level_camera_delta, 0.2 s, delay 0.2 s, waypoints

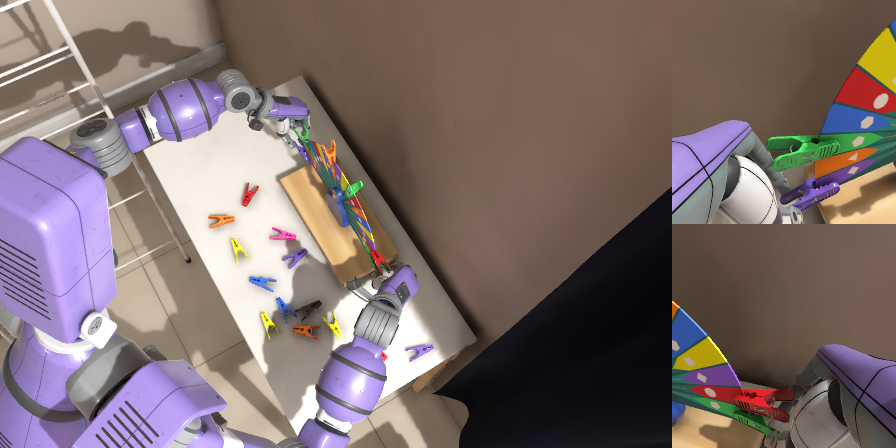R 136 1362 444, -27 84 47, 86 0 50, 9, tips 16 31 124, 16 64 125, 6 45 62, -10 43 55. L -52 1362 765, 15 95 -27, -86 0 -51, 5, tips 16 -31 124, 16 -56 125, 7 -45 62, -10 -44 56. Base. Camera 1462, 2 93 38, 100 -3 0

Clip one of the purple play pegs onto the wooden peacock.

R500500500500500500502t500498500i500502500m500500500r500499501 L500500502498500500495t500502500i500498500m500500501r500501500 B500500500
